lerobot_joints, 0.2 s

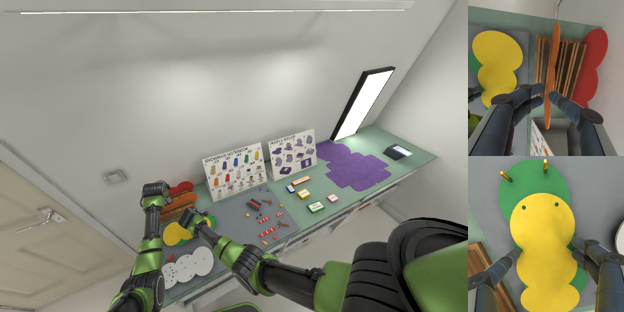R joints -39 25 55 -29 -49 -132, 560 109 901, -1 0 -100, -100 -7 1, 80, tips 0 -49 145, 12 48 147, -12 48 147. L joints 1 19 83 -6 -56 -165, 681 230 1025, 12 -7 -99, 97 23 11, 7, tips 0 13 146, 12 -12 146, -12 -11 147. Torso joints 807. Base. Camera 116 -16 1819, 72 -16 -68, -21 -98 0
{"right_j1.pos": -38.5, "right_j2.pos": 24.9, "right_j3.pos": 54.7, "right_j4.pos": -28.8, "right_j5.pos": -49.1, "right_j6.pos": -132.3, "right_grip.pos": 64, "right_thumb_x.pos": 0.0, "right_thumb_y.pos": -49.3, "right_thumb_z.pos": 145.2, "right_index_x.pos": 11.5, "right_index_y.pos": 48.4, "right_index_z.pos": 146.8, "right_middle_x.pos": -11.5, "right_middle_y.pos": 48.1, "right_middle_z.pos": 146.8, "left_j1.pos": 0.7, "left_j2.pos": 19.1, "left_j3.pos": 82.8, "left_j4.pos": -5.9, "left_j5.pos": -55.7, "left_j6.pos": -164.7, "left_grip.pos": 6, "left_thumb_x.pos": 0.0, "left_thumb_y.pos": 12.7, "left_thumb_z.pos": 145.6, "left_index_x.pos": 11.5, "left_index_y.pos": -11.7, "left_index_z.pos": 146.5, "left_middle_x.pos": -11.5, "left_middle_y.pos": -11.4, "left_middle_z.pos": 146.5, "t1.pos": 807.0, "forward.pos": 0.0, "left.pos": 0.0, "turn_left.pos": 0.0}

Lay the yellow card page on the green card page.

{"right_j1.pos": -38.6, "right_j2.pos": 25.5, "right_j3.pos": 52.3, "right_j4.pos": -29.7, "right_j5.pos": -47.5, "right_j6.pos": -130.9, "right_grip.pos": 64, "right_thumb_x.pos": 0.0, "right_thumb_y.pos": -49.0, "right_thumb_z.pos": 145.2, "right_index_x.pos": 11.5, "right_index_y.pos": 48.7, "right_index_z.pos": 146.8, "right_middle_x.pos": -11.5, "right_middle_y.pos": 49.1, "right_middle_z.pos": 146.7, "left_j1.pos": 0.8, "left_j2.pos": 19.1, "left_j3.pos": 82.8, "left_j4.pos": -5.9, "left_j5.pos": -55.7, "left_j6.pos": -164.7, "left_grip.pos": 6, "left_thumb_x.pos": 0.0, "left_thumb_y.pos": 12.1, "left_thumb_z.pos": 145.5, "left_index_x.pos": 11.5, "left_index_y.pos": -12.0, "left_index_z.pos": 146.6, "left_middle_x.pos": -11.5, "left_middle_y.pos": -11.1, "left_middle_z.pos": 146.1, "t1.pos": 807.0, "forward.pos": 0.1, "left.pos": 0.1, "turn_left.pos": 0.0}
